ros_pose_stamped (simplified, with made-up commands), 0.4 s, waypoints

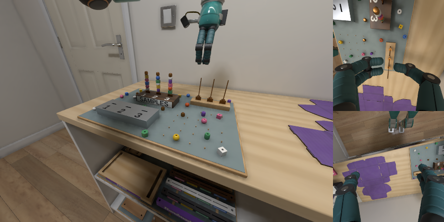R 370 -171 388, 0 0 -100, 0 100 0, 126, tips 0 -75 146, 12 74 147, -12 74 147. L 568 168 150, -6 -2 -100, 98 18 -6, 20, tips 0 19 129, 12 -18 130, -12 -18 130. Base. Head 34 29. Camera 178 51 192, 73 49 -48, 56 -83 0
right_pose: {position: {x: 0.3704, y: -0.1714, z: 0.3875}, orientation: {x: -0.001, y: -1.000, z: 0.000, w: 0.002}}
right_gripper: {position: 0.1261}
right_thumb: {thumb_x: 0.0000, thumb_y: -0.0749, thumb_z: 0.1456}
right_index: {index_x: 0.0115, index_y: 0.0737, index_z: 0.1467}
right_middle: {middle_x: -0.0115, middle_y: 0.0737, middle_z: 0.1467}
left_pose: {position: {x: 0.5684, y: 0.1685, z: 0.1498}, orientation: {x: -0.638, y: -0.769, z: 0.027, w: 0.014}}
left_gripper: {position: 0.0197}
left_thumb: {thumb_x: 0.0000, thumb_y: 0.0191, thumb_z: 0.1293}
left_index: {index_x: 0.0115, index_y: -0.0177, index_z: 0.1303}
left_middle: {middle_x: -0.0115, middle_y: -0.0177, middle_z: 0.1303}
base: {forward: 0.0000, left: 0.0000, turn_left: 0.000}
head: {pan: 0.593, tilt: 0.504}

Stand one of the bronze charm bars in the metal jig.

right_pose: {position: {x: 0.3707, y: -0.1713, z: 0.3876}, orientation: {x: -0.001, y: -1.000, z: 0.000, w: 0.002}}
right_index: {index_x: 0.0115, index_y: 0.0736, index_z: 0.1468}
right_middle: {middle_x: -0.0115, middle_y: 0.0736, middle_z: 0.1468}
left_pose: {position: {x: 0.5700, y: 0.1712, z: 0.0482}, orientation: {x: -0.635, y: -0.772, z: 0.028, w: 0.015}}
left_gripper: {position: 0.0168}
left_thumb: {thumb_x: 0.0000, thumb_y: 0.0175, thumb_z: 0.1290}
left_index: {index_x: 0.0115, index_y: -0.0161, index_z: 0.1303}
left_middle: {middle_x: -0.0115, middle_y: -0.0161, middle_z: 0.1303}
